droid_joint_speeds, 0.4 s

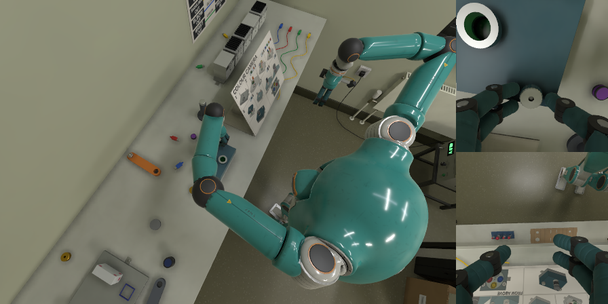R joints 106 112 -81 134 111 -88 -61, 300 -355 241, -1 0 -100, -25 97 1, 49, tips 0 -34 145, 12 33 147, -12 32 147. L joints 98 31 -81 69 -88 82 79, 551 36 89, 0 0 -100, 93 36 0, 30, tips 0 24 146, 12 -23 147, -12 -23 147. Torso joints 463. Base. Camera 250 337 969, 24 -31 -92, -77 -64 2

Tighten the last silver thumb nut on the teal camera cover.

[0.00, 0.00, 0.00, 0.00, 0.00, 0.00, 0.00, 0.61, 0.000, 0.000, 0.000, 0.000, 0.000, 0.000, 0.000, 0.000, 0.000, 0.00, 0.01, -0.01, 0.01, 0.01, 0.00, 2.19, 0.81, 0.000, -0.010, 0.000, 0.000, 0.013, 0.000, 0.000, 0.012, 0.000, 0.000, 0.000, 0.000, 0.000]
